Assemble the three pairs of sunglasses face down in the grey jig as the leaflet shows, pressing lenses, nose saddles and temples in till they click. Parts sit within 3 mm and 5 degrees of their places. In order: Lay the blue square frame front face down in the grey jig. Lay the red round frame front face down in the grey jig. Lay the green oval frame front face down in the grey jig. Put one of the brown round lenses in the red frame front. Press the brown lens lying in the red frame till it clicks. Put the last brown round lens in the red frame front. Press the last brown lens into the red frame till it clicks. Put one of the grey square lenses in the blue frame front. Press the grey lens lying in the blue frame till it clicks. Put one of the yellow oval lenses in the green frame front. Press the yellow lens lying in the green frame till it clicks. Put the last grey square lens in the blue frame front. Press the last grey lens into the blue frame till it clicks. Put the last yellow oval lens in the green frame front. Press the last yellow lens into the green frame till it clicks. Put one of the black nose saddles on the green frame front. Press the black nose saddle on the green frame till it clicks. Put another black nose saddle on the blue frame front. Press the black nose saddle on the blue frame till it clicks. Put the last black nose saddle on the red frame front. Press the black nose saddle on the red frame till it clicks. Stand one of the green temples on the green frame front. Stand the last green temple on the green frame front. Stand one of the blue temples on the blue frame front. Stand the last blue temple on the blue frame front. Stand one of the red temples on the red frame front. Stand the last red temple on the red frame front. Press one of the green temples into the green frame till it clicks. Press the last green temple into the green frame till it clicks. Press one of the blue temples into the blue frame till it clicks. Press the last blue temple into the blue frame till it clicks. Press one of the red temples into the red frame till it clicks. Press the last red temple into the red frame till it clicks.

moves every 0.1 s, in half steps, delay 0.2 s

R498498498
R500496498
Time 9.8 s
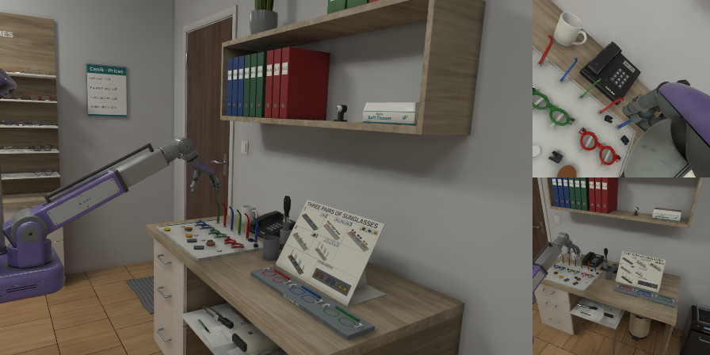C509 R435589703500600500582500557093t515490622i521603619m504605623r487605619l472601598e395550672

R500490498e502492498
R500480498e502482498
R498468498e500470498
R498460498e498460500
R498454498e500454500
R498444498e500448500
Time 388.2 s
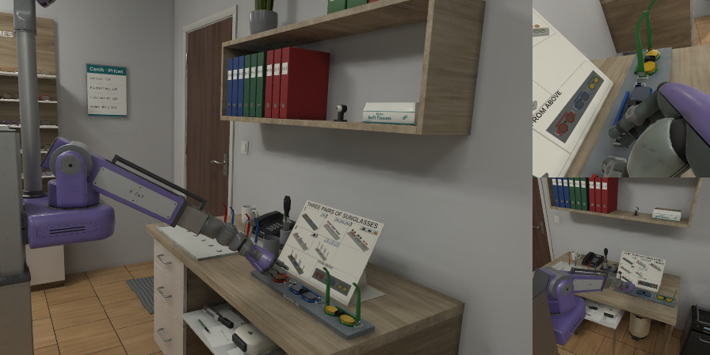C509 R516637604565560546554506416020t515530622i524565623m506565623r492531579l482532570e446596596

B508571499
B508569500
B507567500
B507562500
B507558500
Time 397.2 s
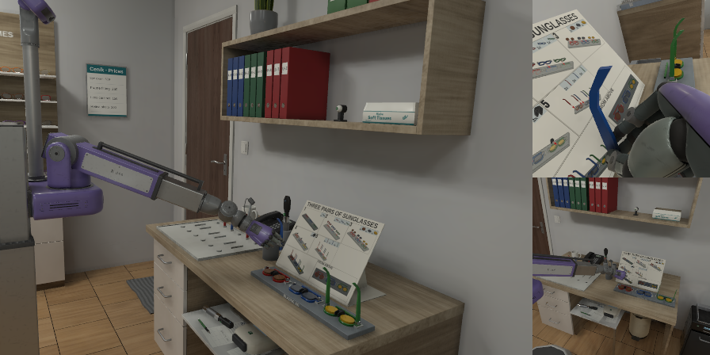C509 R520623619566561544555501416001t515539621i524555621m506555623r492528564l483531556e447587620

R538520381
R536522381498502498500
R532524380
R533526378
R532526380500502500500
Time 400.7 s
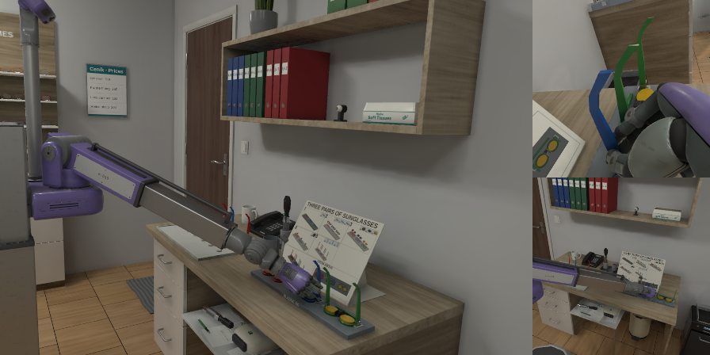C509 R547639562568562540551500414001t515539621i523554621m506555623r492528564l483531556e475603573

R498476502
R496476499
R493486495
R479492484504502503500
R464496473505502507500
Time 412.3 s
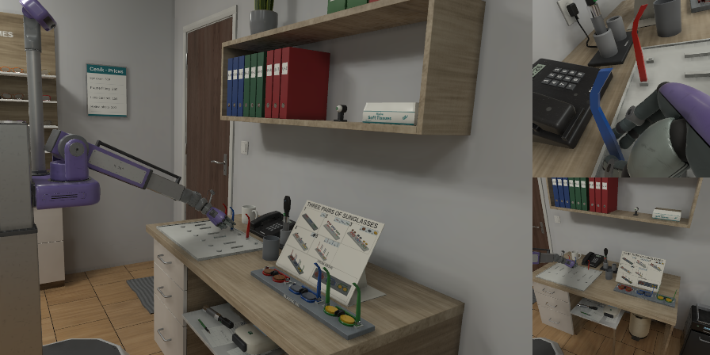C509 R461644763562561550554512417011t515534622i523560622m506560623r492531578l482533570e396602745

Rm500495500
Rt500504500i500501500m500495500
Rt500499500m500500499
hold
Rt500504499i500504501m500497499
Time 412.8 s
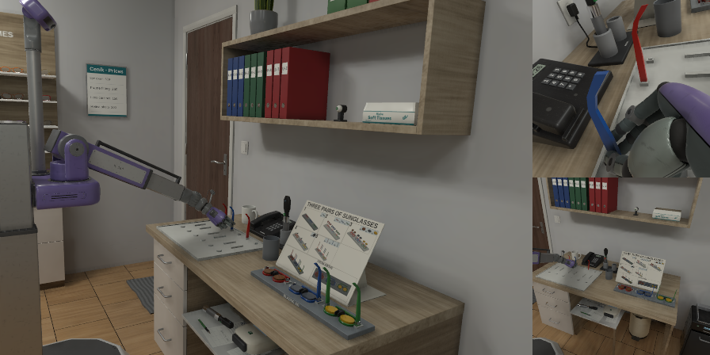C509 R461644763562561550554512417006t515537622i523559622m506555623r492531578l482533570e396602745

Rt501509497i500501500m500494498r500500497l501499499
Rt501513495i499498499m499492497r500499496l501499496
Rm499492496r500499496l502499496
Rt501510496i500498500m499491496r500499496l502499496
Rr500499496l501500496
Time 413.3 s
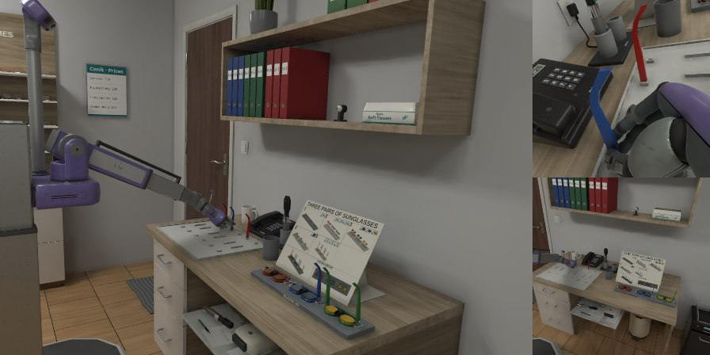C509 R461644763562561550554512417003t515539621i523559621m506555623r492530575l483531567e396602745

Rt501509497r500499496l501499496
Rr500499496l501499496
Rr500499496l501500496
R498498500498500498500r500499496
R498496502494500497500r500499496l500500498
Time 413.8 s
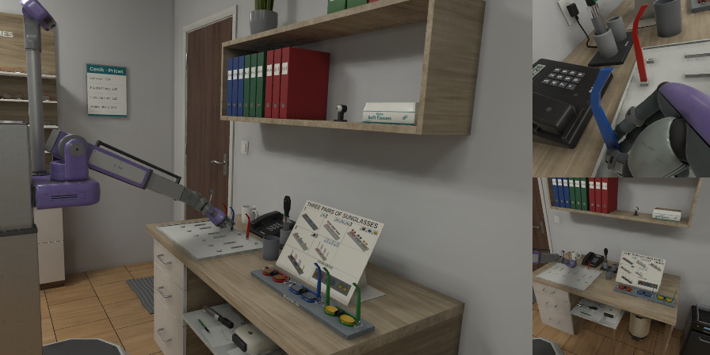C509 R461644763562561550554512417002t515539621i523558622m506555623r492529569l484530560e396602745

R497496504491500494500
R497496506489500494500m499490496r500500497l500500499
R495496505487500492500
R495494503489500494500
R498486502491500494500
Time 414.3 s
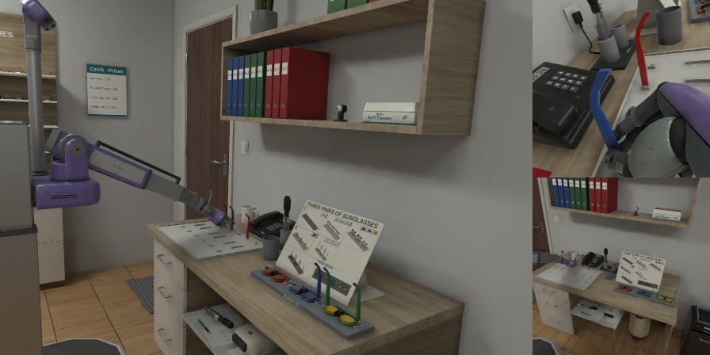C509 R461644764565562545555503416002t515539621i523558622m506555624r492528566l483530557e395604748

R500474498r500501498
R501472492
R505478483t500510497i500498500r499501498
R514486456502500502500
R527490422502498502500t499509497i499496499
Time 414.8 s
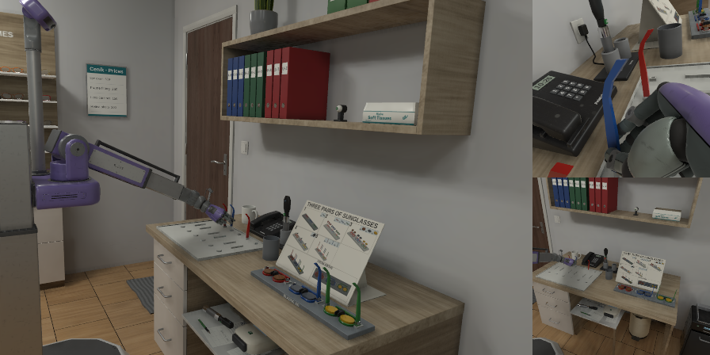C509 R461639763566562542555498416002t517540621i523560622m506553623r492529565l483531557e394601748

R536490391502498502500
R540490381502498502500
R541490377501498504500
R539492377
R539490377500498502500
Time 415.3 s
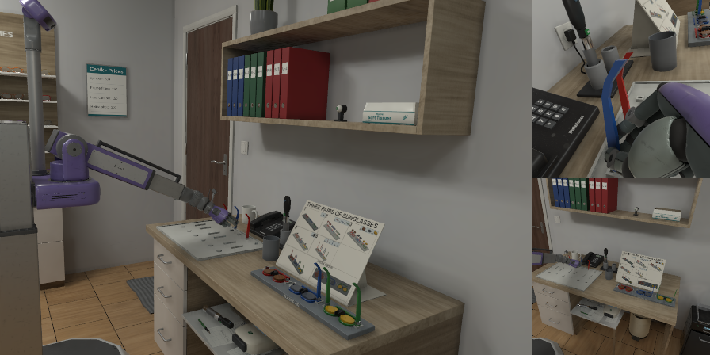C509 R469637740564563544556501417001t517540622i523559622m506553623r492529564l483531557e401598726

R540492379500500502500
R540490381502500502500t498509496i500497499r500500498
R540492381502500502500
R538490379499498504500
R540490379
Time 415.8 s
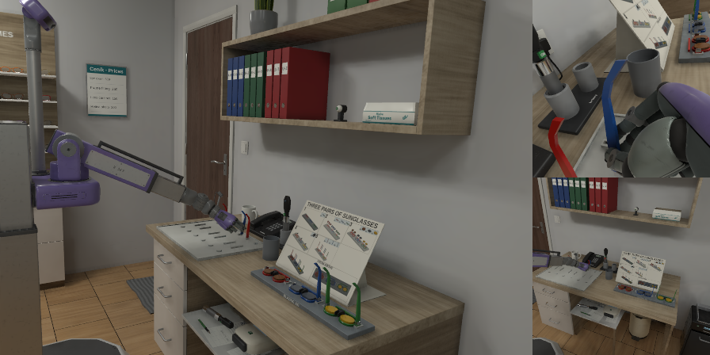C509 R479636711561565546558503418001t516540622i523559622m506553623r492529564l483531557e409595701

R541490377500498502500
R540490381502498502500
R540490379
R540490381500500502500
R538492379499500504500t497509497
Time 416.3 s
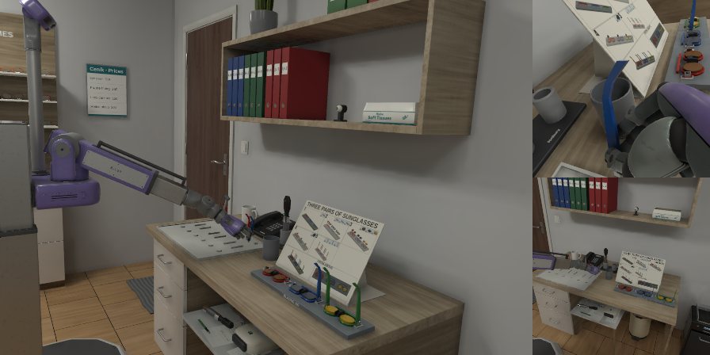C509 R489634682558566547559505420001t516540622i523559622m506553623r492529564l483531556e418592676

R540490379499498504500
R540490379
R540490379500498502500
R538492381
R538492379500500502500
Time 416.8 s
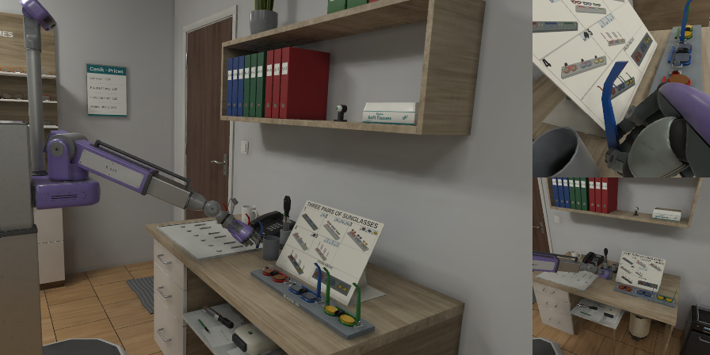C509 R499632653556567548560507421002t516539622i523559622m506553623r492529564l483531556e428590651

R538494381
R538498381
R538502381498502498500
R538504381499504496500
R538506383498504491500m500491495
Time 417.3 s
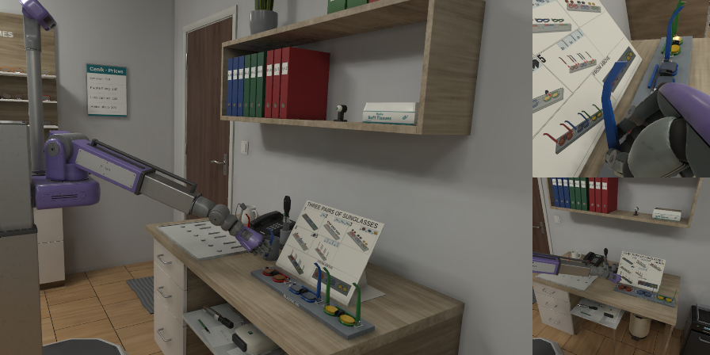C509 R508632624555568548560507421002t516539622i523559622m506553623r492529564l483531556e439590626

R537508385498506489500
R537512387498508489500
R535514386498508489500
R531512400498508491500
R522508423498506491500
